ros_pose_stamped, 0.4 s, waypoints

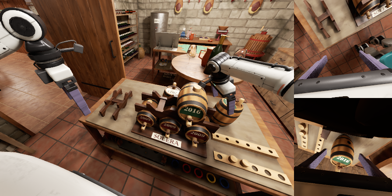R 650 -229 174, 17 -47 -87, 93 36 -1, 128. L 320 390 269, 0 0 -100, -34 -94 0, 128. Base. Head 20 42. Camera 149 28 555, 70 25 -67, 34 -94 0
right_pose: {position: {x: 0.6495, y: -0.2294, z: 0.1740}, orientation: {x: 0.548, y: 0.796, z: -0.148, w: 0.211}}
right_gripper: {position: 0.1280}
left_pose: {position: {x: 0.3198, y: 0.3899, z: 0.2690}, orientation: {x: 0.985, y: -0.175, z: 0.001, w: 0.001}}
left_gripper: {position: 0.1279}
base: {forward: 0.0000, left: 0.0000, turn_left: 0.000}
head: {pan: 0.349, tilt: 0.734}

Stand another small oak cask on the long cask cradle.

right_pose: {position: {x: 0.6658, y: -0.2732, z: 0.0951}, orientation: {x: 0.548, y: 0.796, z: -0.148, w: 0.211}}
left_pose: {position: {x: 0.3198, y: 0.3900, z: 0.2689}, orientation: {x: 0.985, y: -0.175, z: 0.001, w: 0.001}}
left_gripper: {position: 0.1280}
base: {forward: 0.0002, left: -0.0001, turn_left: 0.000}
